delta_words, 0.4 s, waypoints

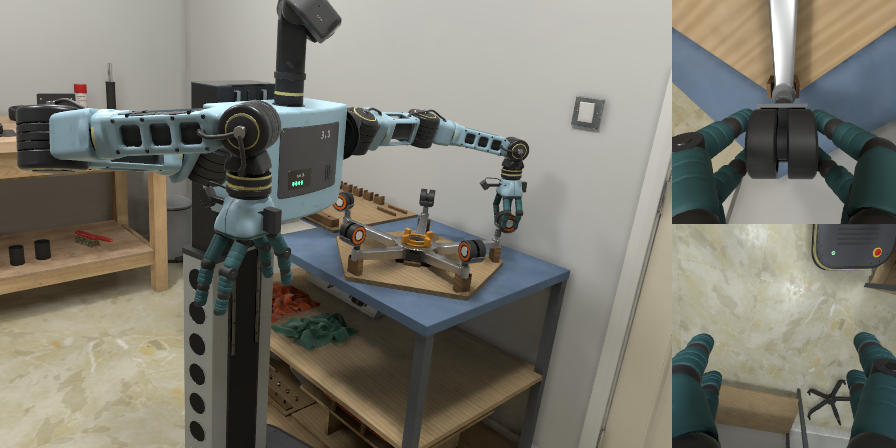R -101 338 732, 0 100 0, 58 0 81, 112, tips 19 -66 131, 19 66 131, -19 66 131, -19 -66 131. L 556 494 1662, 5 100 -1, -6 1 100, 42, tips 18 28 130, 19 -31 131, -19 -30 131, -19 29 131. Base. Camera 1398, 2 31 95, 100 -7 0

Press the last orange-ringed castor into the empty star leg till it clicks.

R left 1 near 1r500500500 L down 11 near 1 tipaway 0 close 15t500472489i500545479m500544478r500458478 B500500500
